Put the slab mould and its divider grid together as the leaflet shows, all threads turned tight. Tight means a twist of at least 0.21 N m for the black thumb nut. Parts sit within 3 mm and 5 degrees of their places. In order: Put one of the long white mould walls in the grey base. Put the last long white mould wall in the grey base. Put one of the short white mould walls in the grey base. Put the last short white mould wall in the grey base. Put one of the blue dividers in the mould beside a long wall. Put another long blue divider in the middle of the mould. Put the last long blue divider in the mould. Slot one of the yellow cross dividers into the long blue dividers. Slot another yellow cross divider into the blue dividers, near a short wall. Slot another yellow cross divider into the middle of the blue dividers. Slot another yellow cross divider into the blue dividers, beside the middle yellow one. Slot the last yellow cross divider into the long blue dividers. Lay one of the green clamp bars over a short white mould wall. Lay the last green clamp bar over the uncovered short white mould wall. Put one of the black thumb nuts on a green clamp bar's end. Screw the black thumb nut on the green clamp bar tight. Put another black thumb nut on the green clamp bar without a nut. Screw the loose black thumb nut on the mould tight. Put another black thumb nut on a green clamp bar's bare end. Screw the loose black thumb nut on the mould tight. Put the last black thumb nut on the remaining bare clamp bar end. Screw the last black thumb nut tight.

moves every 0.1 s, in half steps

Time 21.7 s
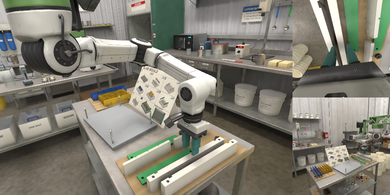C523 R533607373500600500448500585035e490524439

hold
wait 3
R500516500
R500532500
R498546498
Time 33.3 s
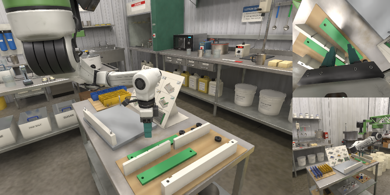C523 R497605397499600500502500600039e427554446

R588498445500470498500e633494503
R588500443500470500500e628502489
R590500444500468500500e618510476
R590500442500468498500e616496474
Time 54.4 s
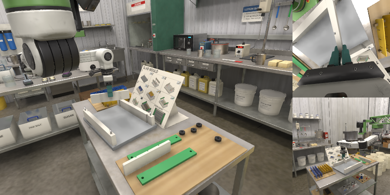C523 R437591480498600499470500595011e373527431

R442498549500452500500
R446498545500454500500e491496493
R451500538500458502500e494496495
R462498527502470502500e496498496
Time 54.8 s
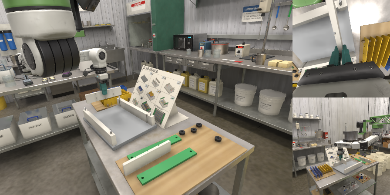C523 R427591489498600498444501583011e372527430

R475498516502482500500e496498496
R489498507500490500500
hold
hold
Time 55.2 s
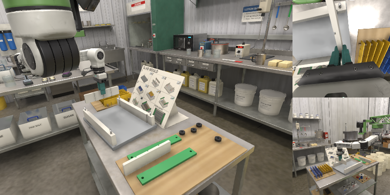C523 R424591491498600498437500577011e372527429

hold
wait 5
R500514500
R500532500502500498500
R500544500
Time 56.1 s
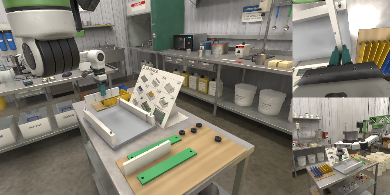C523 R424594491499600499437500577011e372529429

R500546500504500498500
R502534500
R500522498
R500514500
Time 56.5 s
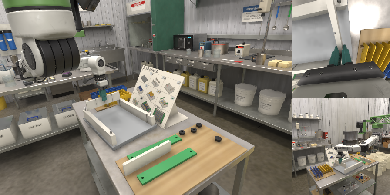C523 R424602491500600500437500577011e372534427

R500510500
R500504500
hold
hold
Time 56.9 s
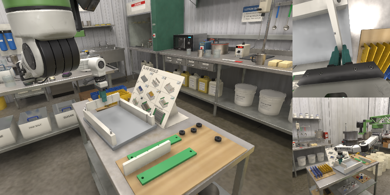C523 R424604491500600500437500577011e372535427

R500518498e502502502
R500536498
R500548500
R500548500
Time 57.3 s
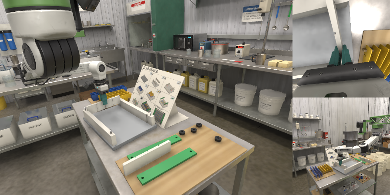C523 R424610491500600500437500577011e373537427

R500538498
R500524500
R498510500
hold
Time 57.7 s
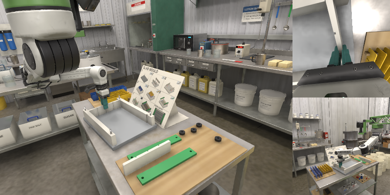C523 R424616491500600500437500577011e374541427

hold
R500500500500500500515
hold
hold
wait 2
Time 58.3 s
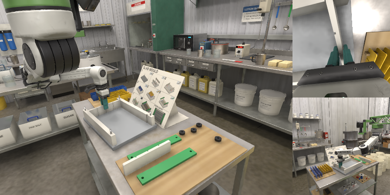C523 R424616491500600500437500577022e374541427

hold
hold
hold
R500484498
R500466498
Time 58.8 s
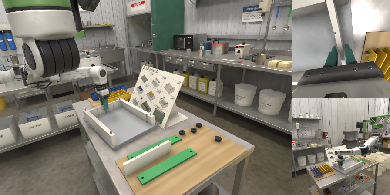C523 R424616491500600500437500577026e374540427

R500454500
R500454502
R500464500
R502476500e496484502
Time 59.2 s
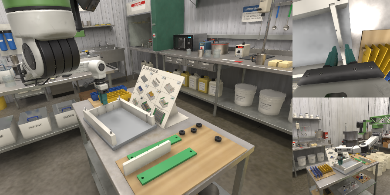C523 R424607491500600500437500577026e372536427

R500488500e498488502
Re500494502
hold
hold
hold
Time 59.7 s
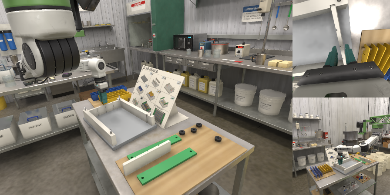C523 R424605491500600500437500577026e372535427

B500502500
B499505500
B498509500
B497513500
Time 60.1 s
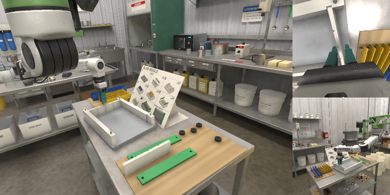C523 R422605493500600500437500577026e371535429

B496518500
B495523500
B494527500
B493530500
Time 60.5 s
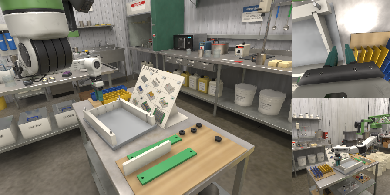C523 R414605501500600500437500577026e363535436

B492533500
B491537500
B491540500
B491541500
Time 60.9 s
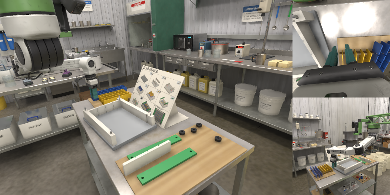C523 R401605513500600500437500577026e351535448

B490543500
B490544500
B490544500
B490544500
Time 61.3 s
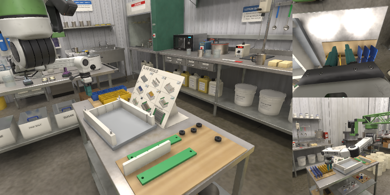C523 R387605527500600500437500577026e337535462

B490544500
B490543500
B490541499
B491539500
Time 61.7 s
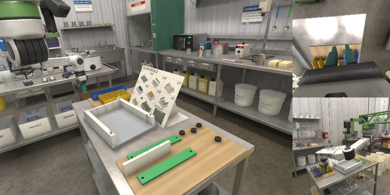C523 R374605540500600500437500578026e323535476

B492537500
B492533500
B493530500
B494526500
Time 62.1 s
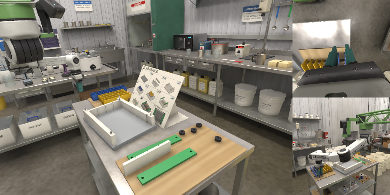C523 R363605551500600500437500577026e312535486

B495522500
B496518500
B497513500
B498508500
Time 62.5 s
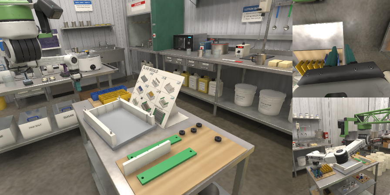C523 R358605556500600500437500577026e306535492

hold
hold
hold
R513500483500500500504
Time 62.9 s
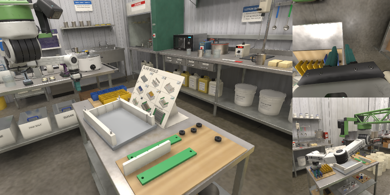C523 R358605556500600500437500577026e306535493

R527500464
R545500440
R558500425500502500500e495508492
R565500414e498508494
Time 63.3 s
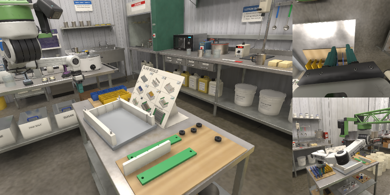C523 R368605542499600501437499578030e305536491

R567500412e504510500
R569500410
R569502412498502500500
R569502412
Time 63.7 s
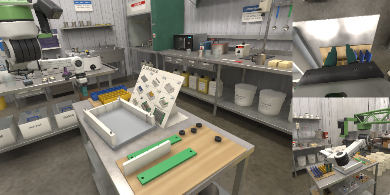C523 R383606524499600500438499578030e306540491

R569500410
R569500410500502500500e534522521
R567500412e542522527
R569500412e551526530
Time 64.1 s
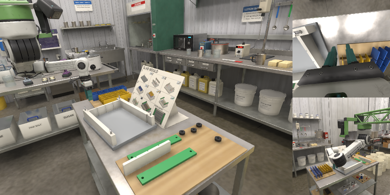C523 R397606505499600501439499579030e314544496

R569502410498502498500
R569500410
R569500412500502500500
R569500412
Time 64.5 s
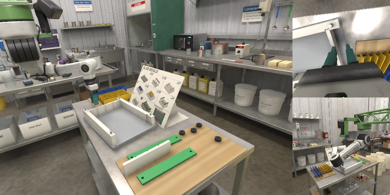C523 R412606486500600501440499580030e329552502

R567500412500502500500e603522534
R567500412e611506537
R569500412e623498536
R569502410498502500500e630502523
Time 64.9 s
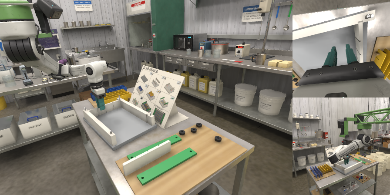C523 R425606470500600501440499580030e353555509

R567502410e636498515
R569500410e639498503
R569500412500502498500e633510483
R567500412e630504475
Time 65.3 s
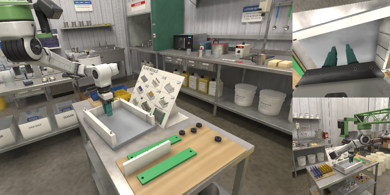C523 R441607448499600500441499581030e382556510

R567500412e630492469
R569498412e623496458
R569500410500502500500e614508442
R567500410e603512435
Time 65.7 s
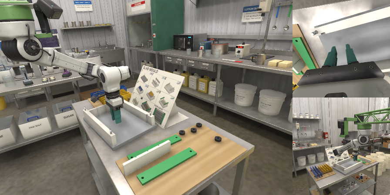C523 R456607430499600501442499581030e409556500

R569500412500502498500e595508430
R569500412e586504429
R569500412498502498500e582498425
R567500412e576494421
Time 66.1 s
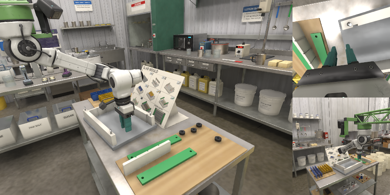C523 R470607411499600500443499582030e429556485

R569500412500502498500e571490418
R569500412e567486414
R569500414e561484413
R565500418498502498500e551482415
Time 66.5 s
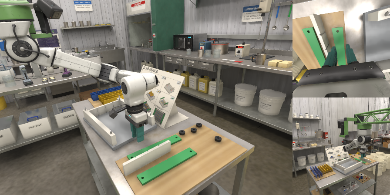C523 R485607392499600500443499582030e444554466

R560498427e544480422
R544498446500502498500
R529500465
R515498487
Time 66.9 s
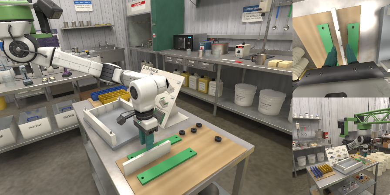C523 R492607382500600500444499583030e451550453

R506498498
hold
hold
R500500502
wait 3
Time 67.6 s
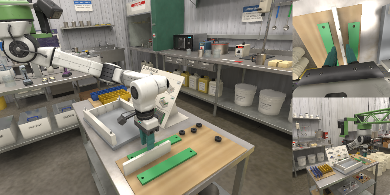C523 R493607382500600500444500583030e451550453

R500516500
R500532502
R500548502
R500554502
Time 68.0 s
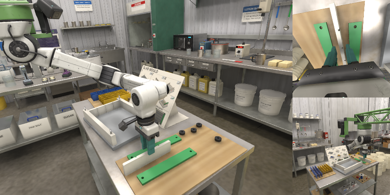C523 R493615382500600500444500583030e449553452

R500544500
R500530500
R500514500
hold
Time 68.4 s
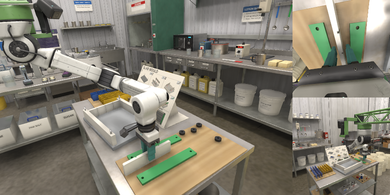C523 R494620382500600500444500583030e448556451

hold
R498500500500500500470
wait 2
R500498500
hold
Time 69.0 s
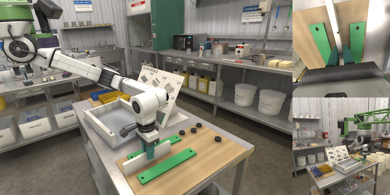C523 R493620382500600500444500583013e448557451

hold
hold
hold
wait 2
R500480500e506486503
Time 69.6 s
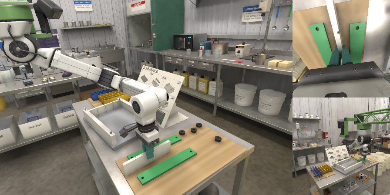C523 R493620382500600500444500583011e448556451

R500456500e511476507
R500426500e515466511
R498408504e515462515
R488404527500498500500e507464536
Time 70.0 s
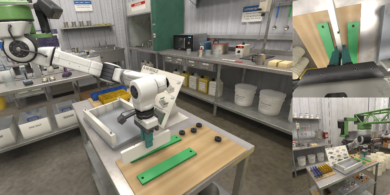C523 R493604383501600500444500583011e451550453

R476418554500496502500e493474559
R466440579498496502500e476488576
R461458590498496502500e467482589
R458474598500494502500e460478596
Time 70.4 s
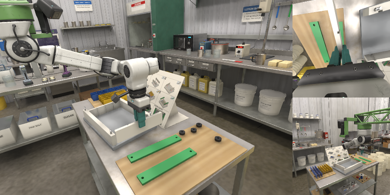C523 R486592399500600499442501581011e446546469

R456486602500494504500e449486592
R454494602500494504500e439496589
R454498600500494502500e435480592
R458500596500496502500e435478584
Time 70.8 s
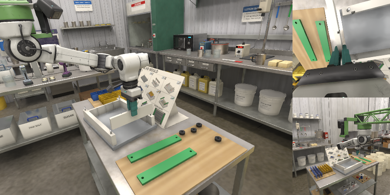C523 R476591421499600499438500579011e434543488

R463500587498496502500e434488570
R471500563
R481500540500498502500
R492500519
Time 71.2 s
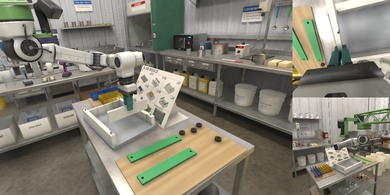C523 R471591433498600498437500578011e423541499

hold
hold
hold
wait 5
R500514500500500498500
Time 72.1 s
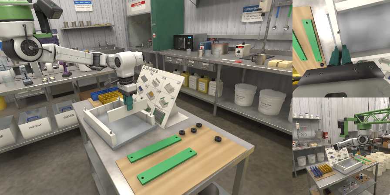C523 R471591433498600498437500578011e423541499

R500532500502500498500
R500544500502500498500
R500544500502500496500
R500534500
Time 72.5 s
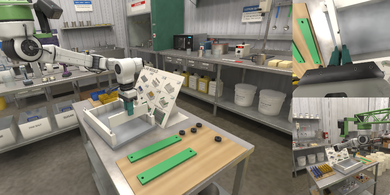C523 R471600433500600500437500578011e421546499

R500522498
R500514500
R500510500e502498500
R500506500
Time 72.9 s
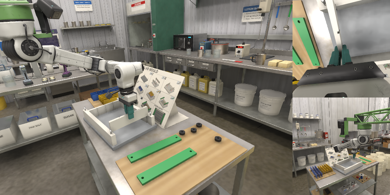C523 R471604433500600500437500578011e420547498

hold
hold
hold
hold
R498516500
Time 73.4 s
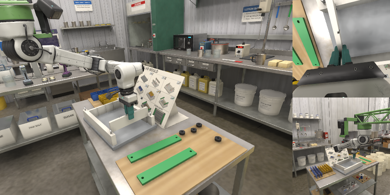C523 R471604433500600500437501578011e420547498

R498536500502500500500
R498548500
R500548500500500500500
R500538500
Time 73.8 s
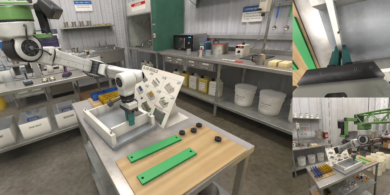C523 R471613433500600500437500578011e419552497

R498524500
R500510500
hold
R500500500
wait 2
R500500500500500500515
hold
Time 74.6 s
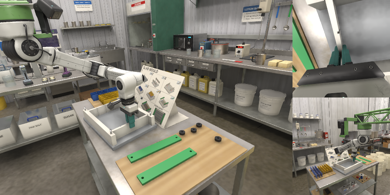C523 R471616433500600500437500577011e418553496

hold
hold
hold
hold
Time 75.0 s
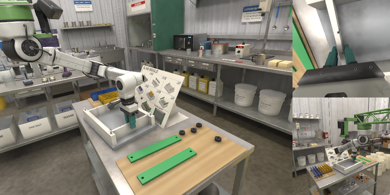C523 R471616433500600500437500578026e418554496

hold
hold
R500480500e504486504
R496458504500500500495e505476510
R488444525e490468525
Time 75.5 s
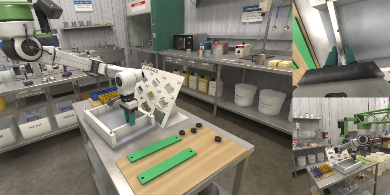C523 R471612433500600500437500578026e419551497

R476446550
R466464577500502500500
R458484594
R454496600500504500500e406480552
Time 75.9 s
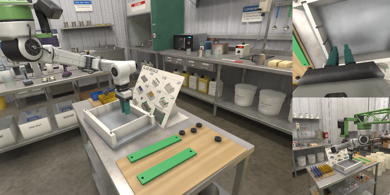C523 R463604451501600500438501578021e406546507

R452500600e405478544
R452500598500502502500e405478538
R450500600500502502500e404480530
R450500598e406480524
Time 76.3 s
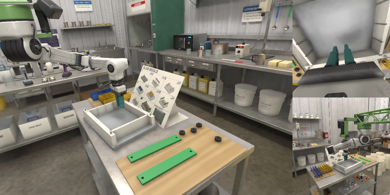C523 R453605472500600500439500580021e385542515

R450498598500502500500e407478518
R452498598500504500500e413476513
R452500600
R452500598502502500500
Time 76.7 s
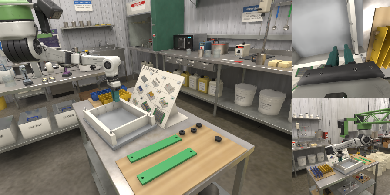C523 R442605493500600499441501581021e366537518

R450500600502502500500
R452498598e436478497
R454498598500502500500e444476497
R454500600500504500500
